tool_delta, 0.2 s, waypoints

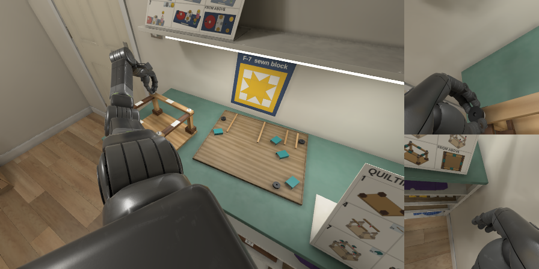R 430 414 -279, -24 97 -8, 92 26 30, 96, tips 15 -12 123, 21 106 124, 4 106 125, -13 107 122, -28 104 102. L -262 449 758, 1 100 1, -35 1 -93, 18, tips 22 -30 124, 24 -63 126, 7 -62 124, -10 -40 58, -21 -40 52. Base. Head 62 46. Camera 618, 0 72 69, 100 0 0

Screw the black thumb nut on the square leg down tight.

L500500499500500502485t493465484i497520493m499514494r500499498l500499499 B500500500
